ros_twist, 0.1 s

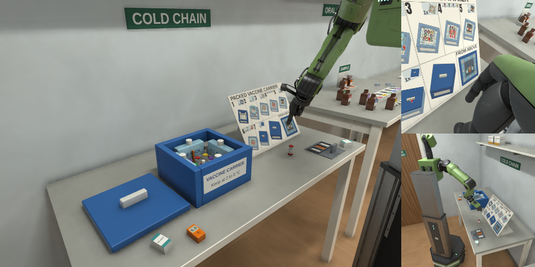R 76 -491 178, 19 -19 -96, -49 -87 7, 21, tips 15 22 124, 15 72 126, 6 43 74, -10 40 66. Base. Camera 515 487 548, -5 -92 -39, -100 7 -4

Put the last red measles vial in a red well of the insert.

twist: {linear: {x: 0.000, y: 0.000, z: 0.000}, angular: {x: 0.00, y: 0.00, z: 0.00}}
gripper: {position: 0.021}
thumb: {thumb_x: 0.000, thumb_y: 0.000, thumb_z: 0.000}
index: {index_x: 0.000, index_y: 0.000, index_z: 0.000}
middle: {middle_x: 0.000, middle_y: 0.000, middle_z: 0.000}
ring: {ring_x: 0.000, ring_y: 0.000, ring_z: 0.000}
cmd_vel: {linear: {x: -0.074, y: 0.000}, angular: {z: -0.02}}
